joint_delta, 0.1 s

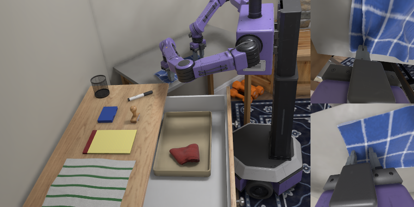R joints 110 60 56 128 -69 -82 -52, 407 -185 82, 0 0 -100, 63 77 0, 39. L joints 83 24 90 89 -64 -106 60, 526 69 89, 0 0 -100, -64 -77 0, 2. Torso joints 634. Base. Camera 30 1670 1093, 30 -76 -57, -95 -27 -14

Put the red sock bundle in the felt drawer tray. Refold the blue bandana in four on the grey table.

R496503498501493505498501 L501501500498501499497501 B500500500
